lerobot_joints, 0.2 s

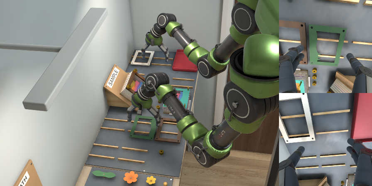R joints 43 26 85 27 -81 139, 538 -584 68, -1 1 -100, -100 -1 1, 113, tips 0 -65 145, 12 65 147, -12 64 147. L joints -45 17 94 -28 -82 -138, 492 -120 52, 0 0 -100, 100 1 0, 113, tips 0 66 145, 12 -64 147, -12 -65 147. Torso joints 593. Base. Camera 158 946 1128, 24 -74 -63, -97 -24 -8
{"right_j1.pos": 43.2, "right_j2.pos": 25.7, "right_j3.pos": 84.7, "right_j4.pos": 26.9, "right_j5.pos": -80.8, "right_j6.pos": 138.9, "right_grip.pos": 89, "right_thumb_x.pos": 0.0, "right_thumb_y.pos": -65.4, "right_thumb_z.pos": 145.4, "right_index_x.pos": 11.5, "right_index_y.pos": 64.5, "right_index_z.pos": 146.9, "right_middle_x.pos": -11.5, "right_middle_y.pos": 64.5, "right_middle_z.pos": 146.9, "left_j1.pos": -45.0, "left_j2.pos": 17.3, "left_j3.pos": 94.5, "left_j4.pos": -27.7, "left_j5.pos": -82.2, "left_j6.pos": -137.6, "left_grip.pos": 89, "left_thumb_x.pos": 0.0, "left_thumb_y.pos": 65.6, "left_thumb_z.pos": 145.4, "left_index_x.pos": 11.5, "left_index_y.pos": -64.0, "left_index_z.pos": 146.6, "left_middle_x.pos": -11.5, "left_middle_y.pos": -64.7, "left_middle_z.pos": 146.6, "t1.pos": 593.3, "forward.pos": 0.0, "left.pos": 0.0, "turn_left.pos": 0.0}

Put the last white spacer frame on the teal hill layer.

{"right_j1.pos": 42.3, "right_j2.pos": 34.4, "right_j3.pos": 69.1, "right_j4.pos": 27.3, "right_j5.pos": -73.6, "right_j6.pos": 136.2, "right_grip.pos": 89, "right_thumb_x.pos": 0.0, "right_thumb_y.pos": -64.7, "right_thumb_z.pos": 145.4, "right_index_x.pos": 11.5, "right_index_y.pos": 64.6, "right_index_z.pos": 146.9, "right_middle_x.pos": -11.5, "right_middle_y.pos": 64.6, "right_middle_z.pos": 146.9, "left_j1.pos": -45.0, "left_j2.pos": 17.2, "left_j3.pos": 94.6, "left_j4.pos": -27.8, "left_j5.pos": -82.2, "left_j6.pos": -137.6, "left_grip.pos": 89, "left_thumb_x.pos": 0.0, "left_thumb_y.pos": 64.9, "left_thumb_z.pos": 145.5, "left_index_x.pos": 11.5, "left_index_y.pos": -63.5, "left_index_z.pos": 146.5, "left_middle_x.pos": -11.5, "left_middle_y.pos": -64.8, "left_middle_z.pos": 146.6, "t1.pos": 593.3, "forward.pos": 0.0, "left.pos": 0.1, "turn_left.pos": 0.0}
